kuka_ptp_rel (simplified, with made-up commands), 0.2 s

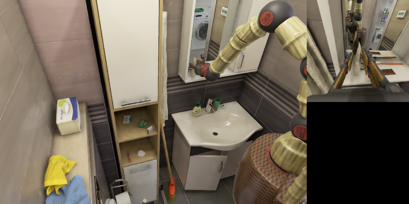R joints 13 16 35 100 -152 48 -22, 742 -266 563, 79 -55 -27, -53 -84 14, 31. Torso joints 379. Camera 52 775 1173, 57 -55 -60, -70 -72 0

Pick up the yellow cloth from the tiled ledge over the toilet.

PTP_REL {A1 -0.05, A2 -0.38, A3 0.10, A4 0.40, A5 -0.01, A6 0.15, A7 0.09}
GRIP(37.9)
